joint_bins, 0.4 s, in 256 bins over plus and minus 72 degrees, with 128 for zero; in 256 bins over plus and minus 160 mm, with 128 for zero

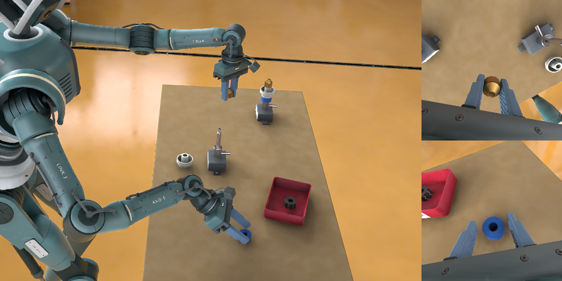R joints 33 48 -45 92 13 -55 -120, 605 -356 846, 75 -20 -63, -27 -96 0, 52. L joints 81 3 -49 37 -129 105 149, 631 122 996, 0 0 -100, -83 -55 0, 26. Torso joints 403. Base. Camera 259 -1529 1997, 16 80 -57, 99 -15 6

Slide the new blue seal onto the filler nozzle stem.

127 127 128 127 127 129 129 117 128 128 128 128 128 128 128 0 128 128 128 128
